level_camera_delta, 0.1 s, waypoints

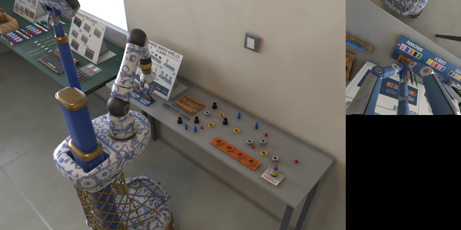R -205 1254 1667, 0 100 -1, -70 1 71, 0, tips 0 -9 146, 6 3 145, -6 3 145. Base. Camera 2099, -3 66 75, 100 4 0

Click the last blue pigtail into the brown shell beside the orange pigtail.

R500505500501500500502t500499500i502501500m498501500 B500500500
